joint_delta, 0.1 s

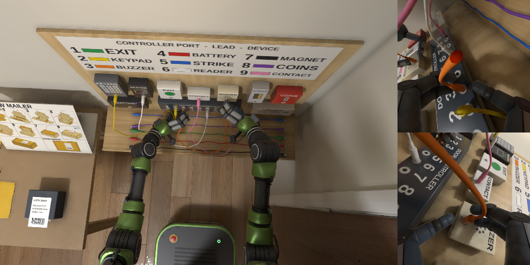R joints 0 14 93 21 -56 -65, 732 -93 258, 70 71 -4, -36 40 84, 28, tips 0 -24 129, 12 18 130, -12 23 131. L joints -2 17 63 45 -27 -97, 733 56 118, 63 -77 3, 50 37 -78, 27, tips 0 22 128, 12 -20 130, -12 -23 131. Torso joints 691. Base. Camera 393 -37 1268, 22 3 -98, 5 -100 -2

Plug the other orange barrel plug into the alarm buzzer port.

R500496508500495500512t500497500i500513501m500504500 L501496508499496501512t500506501i500494500m500496500 B500500500
